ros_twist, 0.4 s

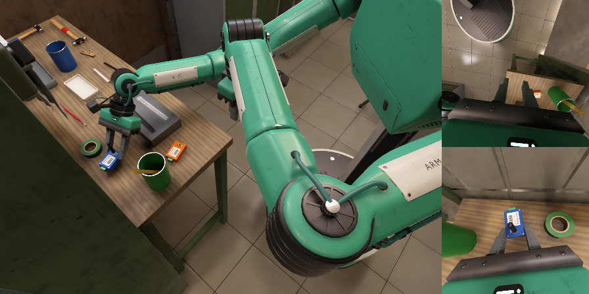R 836 -35 43, 36 54 -76, 82 -57 -2, 39. L 473 -9 187, 1 0 -100, 76 65 1, 30. Base. Camera 576 446 722, -6 -55 -83, -99 15 -2

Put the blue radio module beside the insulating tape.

right_twist: {linear: {x: 0.010, y: 0.004, z: -0.050}, angular: {x: 0.00, y: 0.00, z: 0.00}}
right_gripper: {position: 0.030}
left_twist: {linear: {x: 0.000, y: 0.000, z: 0.000}, angular: {x: 0.00, y: 0.00, z: 0.00}}
left_gripper: {position: 0.030}
cmd_vel: {linear: {x: 0.000, y: 0.000}, angular: {z: 0.000}}
